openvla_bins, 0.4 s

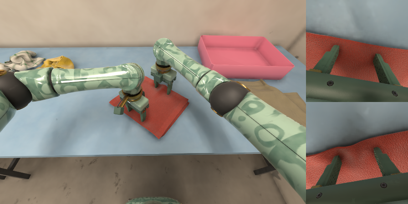R 48 -68 645, 2 62 78, 78 48 -40, 67. L -73 50 552, -1 62 79, -77 -50 39, 70. Base. Head 0 52. Camera 485, 0 -62 -79

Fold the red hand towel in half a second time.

128 129 129 128 128 128 154 128 129 130 128 128 128 163 128 128 128 128 128
